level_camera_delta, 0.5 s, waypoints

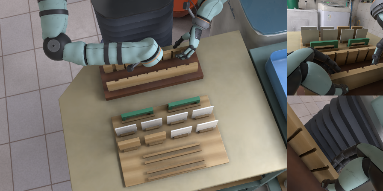R -43 1169 652, 18 98 -2, -28 7 96, 26, tips 13 20 105, 18 59 106, 4 59 105. L 64 1168 673, -75 64 -18, -22 2 98, 26, tips 12 -20 105, 17 -59 106, 3 -58 105. Base. Camera 1232, -5 92 39, 100 5 0

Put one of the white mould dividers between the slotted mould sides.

R455451465502519500501t500499501i500500500m500500500 L508465477505500479501t500500500i500500500m500501500 B500500500
